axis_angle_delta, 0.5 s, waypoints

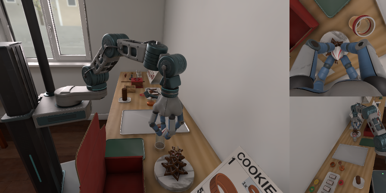R 441 -476 174, -1 0 -100, 98 -19 -1, 28, tips 0 -23 157, 24 0 157, 0 24 157, -24 0 157. Base. Camera 190 -887 540, 33 85 -42, 94 -35 2

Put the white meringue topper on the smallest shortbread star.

position: 2.0 -5.8 0.0; rotation: -0.43 -0.88 0.19 0.5; gripper: 1.3; thumb: 0.0 0.3 -0.1; index: -0.4 0.0 -0.2; middle: 0.0 -0.5 -0.1; ring: 0.4 0.0 -0.2
base: 0.0 0.0 0.0
